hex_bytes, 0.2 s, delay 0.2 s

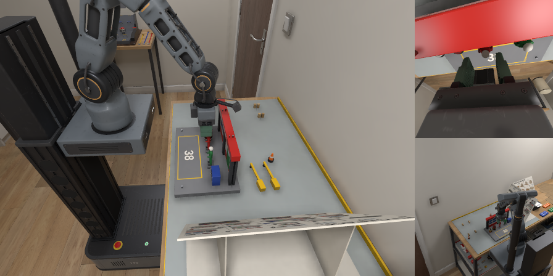R -3 474 576, 0 100 0, 9 0 -100, 44. Base. Camera 609, 0 67 74, 100 -1 0

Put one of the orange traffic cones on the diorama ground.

8395587F67F77A584D874800800800
